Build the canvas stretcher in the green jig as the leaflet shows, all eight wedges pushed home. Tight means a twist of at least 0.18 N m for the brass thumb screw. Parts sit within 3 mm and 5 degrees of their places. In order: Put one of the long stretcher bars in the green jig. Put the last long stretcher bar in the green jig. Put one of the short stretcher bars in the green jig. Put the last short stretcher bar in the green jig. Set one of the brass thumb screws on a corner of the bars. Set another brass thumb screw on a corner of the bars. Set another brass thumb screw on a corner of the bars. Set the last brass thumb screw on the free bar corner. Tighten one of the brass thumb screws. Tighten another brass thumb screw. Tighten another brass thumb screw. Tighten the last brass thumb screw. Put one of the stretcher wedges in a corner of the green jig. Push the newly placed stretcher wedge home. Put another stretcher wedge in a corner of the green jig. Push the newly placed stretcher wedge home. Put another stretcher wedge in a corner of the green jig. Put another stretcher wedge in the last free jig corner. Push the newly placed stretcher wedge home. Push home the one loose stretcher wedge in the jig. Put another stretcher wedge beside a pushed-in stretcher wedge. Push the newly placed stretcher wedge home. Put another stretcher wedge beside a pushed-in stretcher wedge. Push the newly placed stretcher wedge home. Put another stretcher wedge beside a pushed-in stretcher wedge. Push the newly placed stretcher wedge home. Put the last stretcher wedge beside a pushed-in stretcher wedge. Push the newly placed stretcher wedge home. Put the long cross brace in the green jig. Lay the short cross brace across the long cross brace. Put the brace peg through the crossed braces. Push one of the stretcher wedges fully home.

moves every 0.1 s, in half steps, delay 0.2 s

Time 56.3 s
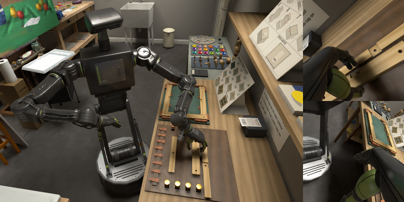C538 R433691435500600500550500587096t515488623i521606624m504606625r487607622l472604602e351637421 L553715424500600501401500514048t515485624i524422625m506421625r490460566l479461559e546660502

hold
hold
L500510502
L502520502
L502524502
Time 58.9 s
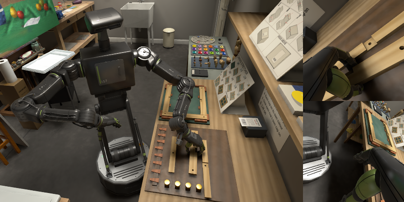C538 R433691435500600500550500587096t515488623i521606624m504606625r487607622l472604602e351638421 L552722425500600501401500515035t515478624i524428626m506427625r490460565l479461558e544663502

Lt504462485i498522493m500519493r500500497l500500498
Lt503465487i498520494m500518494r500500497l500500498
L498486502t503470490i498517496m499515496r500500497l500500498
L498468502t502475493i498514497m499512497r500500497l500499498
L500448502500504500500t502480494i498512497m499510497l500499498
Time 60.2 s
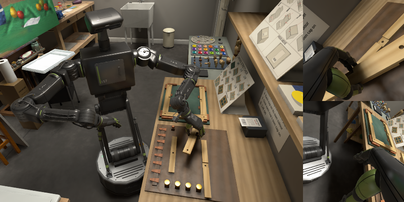C538 R433691435500600500550500587096t515488623i521606624m504606625r487607622l472604602e350638421 L553704446503600500411502546035t515478624i523429625m506428625r490458557l478458551e557648533

L502498625502550500500
L502498625500552500500
L502496627500552498500e445382616
L502496627502550498500
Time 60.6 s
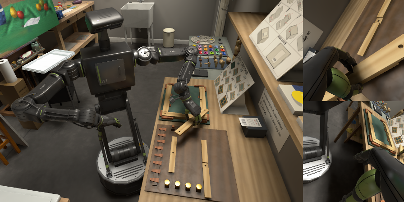C538 R433691435500600500550500587096t515488623i521606624m504606625r487607622l472604602e351638421 L553704473503600500434502575035t516478624i523429625m506428625r490458556l478458551e554626564

L502496625500550500500t502478494i499512497m500509497r500499500
L504498625500550500500
L506498627502548498500
L504498627502546498500
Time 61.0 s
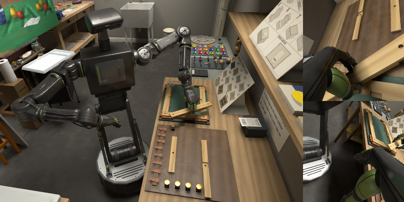C538 R433691435500600500550500587096t515488623i521606624m504606625r487607622l472604602e351638421 L554704500505600499467502594035t516478624i523429625m506428625r490457556l478458551e540603580

L504498625502544500500
L504498625502540500500
L504498625502536500500
L502498625500526500500
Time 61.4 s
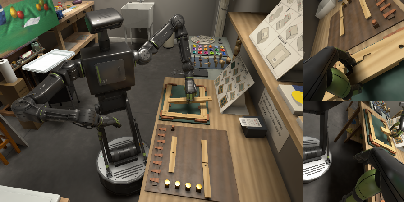C538 R433691435500600500550500587096t515488623i521606624m504606625r487607622l472604602e351638421 L555704527506600500501500600035t516478624i524429625m507428625r490457556l478458551e531592582

L502498625
L502498625502502500500
L503500623e481512527
L503500619
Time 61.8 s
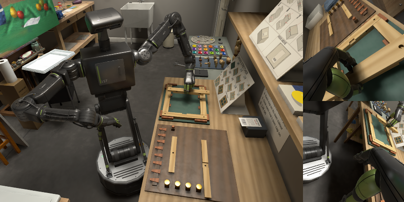C538 R433691435500600500550500587096t515488623i521606624m504606625r487607622l472604602e351638421 L556704554506600499516500599035t516478624i524429625m507428625r490457556l478458551e526591586

L503498613
L502510594
L501528569
L500540541
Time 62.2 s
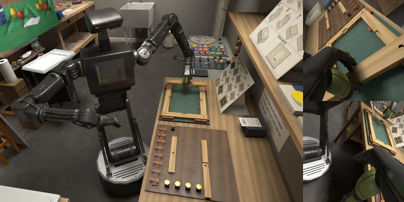C538 R433691435500600500550500587096t515488623i521606624m504606625r487607622l472604602e351638421 L557704580506600499516500599035t516478624i524429625m507428625r490457556l478458551e524596592

L501540516
L500528502
L498512498
hold
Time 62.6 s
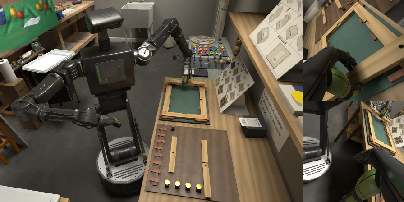C538 R433691435500600500550500587096t515488623i521606624m504606625r487607622l472604602e351638421 L557713588505600499516500599035t516478624i524429625m507428625r490457556l478458551e526604594

L498496500
hold
L498496498498498498500
L499496496497496493500
L499500496499494494500
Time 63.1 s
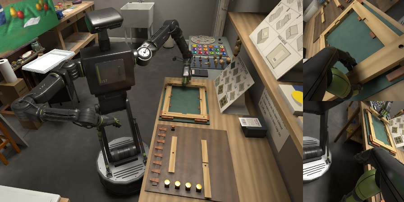C538 R433691435500600500550500587096t515488623i521606624m504606625r487607622l472604602e351638421 L557714588506600499516500599035t516478624i524429625m507428625r490457556l478458551e526604594

L498510498501496496500
L496514497
L494506499
L494504501500500502500
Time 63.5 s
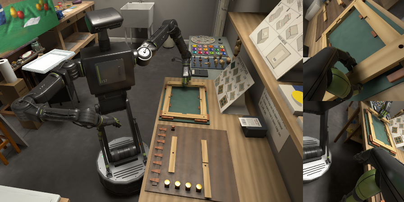C538 R433691435500600500550500587096t515488623i521606624m504606625r487607622l472604602e351638421 L557715587509600499513500599035t516478624i524429625m507428625r490457556l478458551e524605596

L498508500501500504500
L502508502501500506500
L504502509
L502500509500500500500
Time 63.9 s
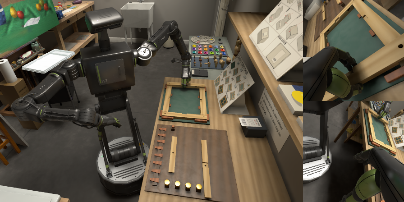C538 R433691435500600500550500587096t515488623i521606624m504606625r487607622l472604602e351638421 L557718587507600499513500599035t515478624i524429625m507428625r490457556l478458551e526607595

L501502504501500496500
L498502500499500494500
L494500501
L494502501500500500500
